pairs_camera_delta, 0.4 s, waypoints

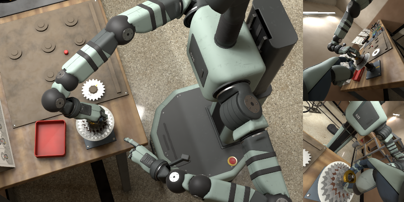R -192 54 1546, -1 37 93, 100 2 0, 34, tips 14 17 104, 20 63 105, 5 64 105, -8 36 47. L -52 167 1499, -39 6 92, 69 68 25, 0, tips 27 -65 79, 24 -93 102, 4 -34 54, -8 -32 49. Base. Camera 2453, 1 -37 -93

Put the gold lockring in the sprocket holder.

R: position x=-1 y=+1 z=-1 rotation rx=+0.7 ry=-2.8 rz=-7.5 grip=-14 thumb thumb_x=-1 thumb_y=+12 thumb_z=-2 index index_x=-1 index_y=-7 index_z=-1 middle middle_x=+0 middle_y=-8 middle_z=-2 ring ring_x=+0 ring_y=+0 ring_z=+0 | L: position x=-1 y=+0 z=+0 thumb thumb_x=+1 thumb_y=-1 thumb_z=+0 index index_x=+0 index_y=+0 index_z=+0 middle middle_x=+0 middle_y=+0 middle_z=+0 ring ring_x=+0 ring_y=+0 ring_z=+1 | base forward=+0 left=+0 turn_left=+0.0
